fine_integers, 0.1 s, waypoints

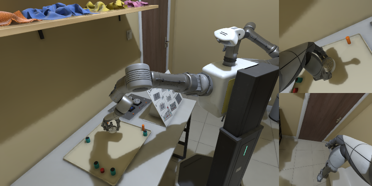R 427 -522 362, 0 0 -100, 100 0 0, 104, tips 9 -10 133, 25 112 135, 7 113 135, -11 113 131. L 316 654 80, 0 1 -100, -51 -86 0, 52, tips 13 -15 134, 26 -83 135, 7 -83 135, -11 -45 61. Base. Camera -539 856 819, 78 -38 -49, -46 -89 -5
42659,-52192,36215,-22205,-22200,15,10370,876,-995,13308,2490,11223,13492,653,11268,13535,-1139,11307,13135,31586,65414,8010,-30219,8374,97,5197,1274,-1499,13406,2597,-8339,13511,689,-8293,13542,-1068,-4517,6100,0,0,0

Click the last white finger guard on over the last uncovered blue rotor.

42673,-52132,36244,-22207,-22203,0,10370,877,-993,13309,2491,11221,13493,655,11266,13535,-1140,11305,13136,38207,61098,8393,-30494,7407,12,3774,1362,-2654,13271,2543,-7798,13436,672,-7706,13427,-1067,-4622,6050,27,17,6
